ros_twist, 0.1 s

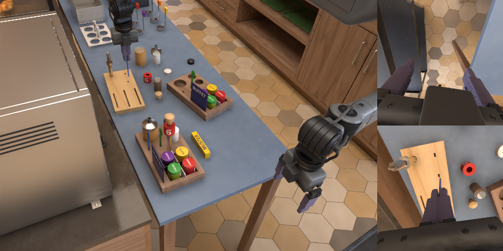R 488 -480 146, 0 -1 -100, -100 3 0, 3. L 255 298 179, 0 0 -100, 0 -100 0, 94. Base. Camera 698 591 851, -30 -64 -71, -92 38 5

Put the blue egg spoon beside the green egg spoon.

right_twist: {linear: {x: -0.147, y: 0.126, z: 0.082}, angular: {x: -0.02, y: -0.01, z: 0.26}}
right_gripper: {position: 0.000}
left_twist: {linear: {x: 0.000, y: 0.000, z: 0.000}, angular: {x: 0.00, y: 0.00, z: 0.00}}
left_gripper: {position: 0.094}
cmd_vel: {linear: {x: 0.000, y: 0.000}, angular: {z: 0.00}}
